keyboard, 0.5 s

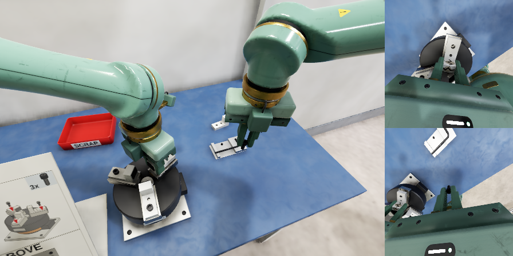R 117 308 247, 0 100 0, 99 0 -11, 11. L -88 365 220, 0 100 0, 75 0 -66, 25. Base. Camera 508, 0 74 68, 100 0 0

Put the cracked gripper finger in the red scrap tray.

R> x11 L> a21 r72 w17 q6 x25
